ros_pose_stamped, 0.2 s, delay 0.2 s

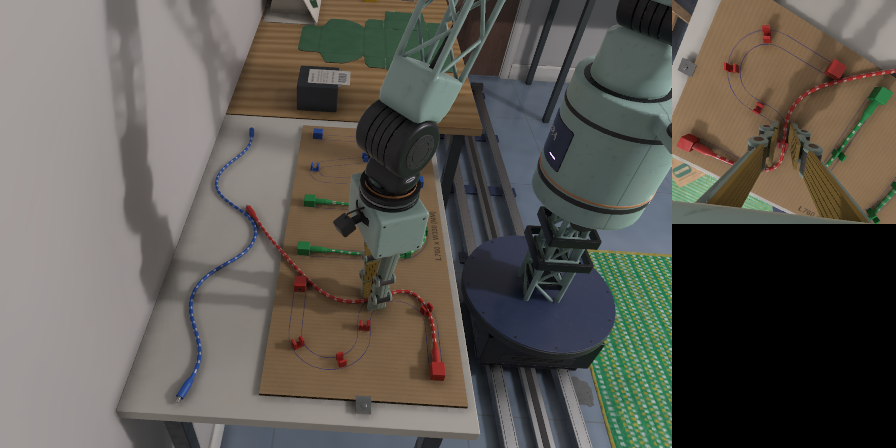R 603 518 24, 0 0 -100, 37 -93 0, 20. Camera 677 1101 757, 0 -72 -70, -100 -4 4
pose: {position: {x: 0.6027, y: 0.5178, z: 0.0235}, orientation: {x: -0.983, y: -0.186, z: 0.000, w: 0.001}}
gripper: {position: 0.0202}

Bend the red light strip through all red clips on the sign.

pose: {position: {x: 0.6110, y: 0.5166, z: 0.0463}, orientation: {x: -0.990, y: -0.143, z: 0.000, w: 0.001}}
gripper: {position: 0.0234}
